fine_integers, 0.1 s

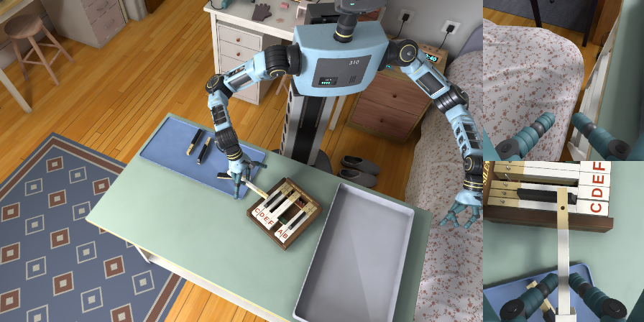R 399 -370 100, 32 33 -89, 70 -71 -1, 112, tips 19 -88 118, 19 88 118, -19 12 132, -19 -12 132. L 663 366 125, 70 -15 -70, -20 -98 0, 112, tips 19 88 119, 19 -88 119, -19 -17 132, -19 17 131. Base. Camera 1061 -457 1254, -55 5 -83, 9 100 0
39911,-37008,10032,-26654,-10968,-6484,11170,1857,-8773,11848,1857,8831,11817,-1857,1160,13206,-1857,-1188,13187,66271,36647,12459,28039,-2845,11883,11170,1859,8793,11851,1857,-8781,11858,-1857,-1693,13155,-1857,1695,13123,0,0,0

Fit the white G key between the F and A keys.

43297,-33450,10070,-24890,-13746,-6145,11170,1857,-8784,11839,1857,8851,11801,-1857,-236,12609,-1857,294,12584,66273,36651,12465,28027,-2851,11885,11170,1858,8845,11888,1857,-8777,11869,-1857,-1668,13146,-1857,1661,13113,-2,3,0
